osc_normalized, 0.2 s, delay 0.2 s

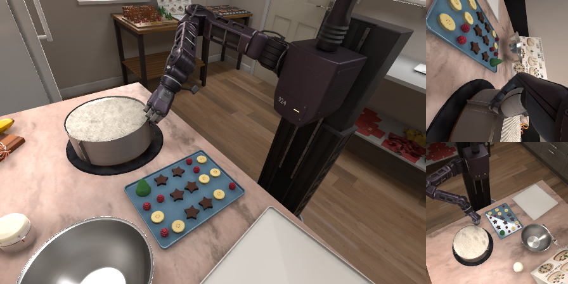R 517 -184 91, 44 -29 -85, 55 84 0, 0, tips 14 34 104, 14 42 105, 5 38 53, -8 36 47, -18 35 42. Base. Camera 706 366 527, -47 -59 -66, -83 54 11

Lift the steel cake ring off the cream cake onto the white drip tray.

[0.002, -0.001, 0.003, 0.000, 0.000, 0.000, 0.99, 0.000, 0.000, 0.000, 0.000, 0.000, 0.000, 0.000, 0.000, 0.000, 0.000, 0.000, 0.000, 0.000, 0.000, 0.000, 0.000, 0.000, 0.000]
